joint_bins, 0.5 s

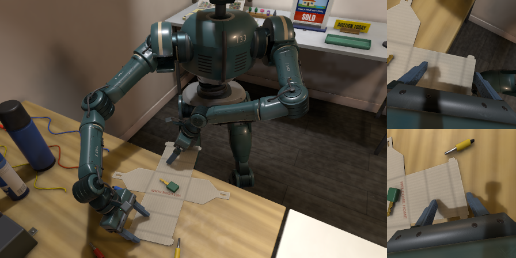R joints 63 45 -67 57 -77 74 -70, 575 -304 832, 9 50 -86, 95 -29 -7, 70. L joints 80 -5 -110 99 -108 43 2, 267 -199 828, -9 -49 -86, -95 29 -7, 110. Torso joints 381. Base. Camera 956 -145 1552, -75 3 -67, 6 100 -3

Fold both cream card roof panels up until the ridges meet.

131 139 129 149 128 131 141 162 136 129 136 128 141 133 120 255 128 128 128 128
